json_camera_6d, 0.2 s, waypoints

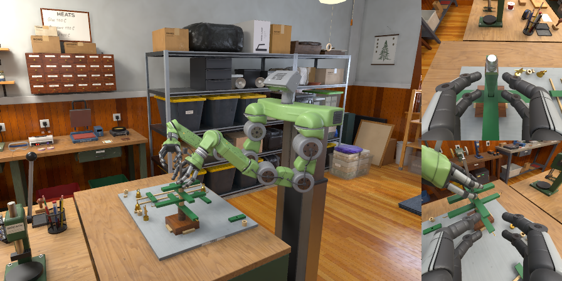R -208 112 1465, 1 74 -67, -100 0 -1, 36, tips 19 -26 146, 18 26 147, -18 27 147, -18 -27 146. L -143 186 1301, -61 77 -17, -50 -21 84, 36, tips 18 26 147, 18 -26 146, -18 -26 147, -18 26 146. Base. Camera 749, 0 -97 -25
{"right": {"position": [-0.208, 0.112, 1.465], "rotation": [0.003, -0.673, -0.740, -1.000, 0.003, -0.007], "gripper": 0.036, "thumb": [0.019, -0.026, 0.146], "index": [0.018, 0.026, 0.147], "middle": [-0.018, 0.027, 0.147], "ring": [-0.018, -0.027, 0.146]}, "left": {"position": [-0.143, 0.186, 1.301], "rotation": [-0.611, -0.598, -0.519, -0.502, -0.214, 0.838], "gripper": 0.036, "thumb": [0.018, 0.026, 0.147], "index": [0.018, -0.026, 0.146], "middle": [-0.018, -0.026, 0.147], "ring": [-0.018, 0.026, 0.146]}, "base": [0.000, 0.000, 0.000]}

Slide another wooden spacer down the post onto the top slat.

{"right": {"position": [-0.205, 0.109, 1.461], "rotation": [0.011, -0.672, -0.741, -1.000, 0.002, -0.016], "gripper": 0.036, "thumb": [0.019, -0.026, 0.146], "index": [0.018, 0.026, 0.147], "middle": [-0.018, 0.027, 0.146], "ring": [-0.018, -0.026, 0.146]}, "left": {"position": [-0.140, 0.181, 1.301], "rotation": [-0.611, -0.598, -0.519, -0.507, -0.208, 0.836], "gripper": 0.036, "thumb": [0.018, 0.026, 0.147], "index": [0.018, -0.026, 0.147], "middle": [-0.018, -0.026, 0.147], "ring": [-0.018, 0.027, 0.146]}, "base": [0.000, 0.000, 0.000]}
